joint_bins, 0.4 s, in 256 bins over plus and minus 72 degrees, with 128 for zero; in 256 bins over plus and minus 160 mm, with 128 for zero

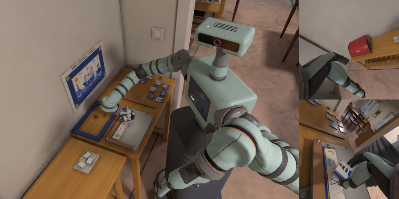R joints 42 47 -52 83 139 -141 -86, 367 -284 64, 0 -1 -100, -100 1 0, 45, tips 12 11 104, 18 68 105, 3 69 105. L joints -19 114 61 95 140 -106 55, 378 414 575, 0 0 -100, -100 0 0, 81, tips 13 10 103, 18 -89 104, 3 -90 105. Torso joints 333. Base. Camera 511 601 1092, -23 -68 -70, -95 31 0

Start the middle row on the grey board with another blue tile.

151 114 97 125 123 128 103 94 128 128 128 128 128 128 128 128 128 128 128 128 128 128 127 128 255 128 128 128 128 128 128 128 128 128 127 128 128 128
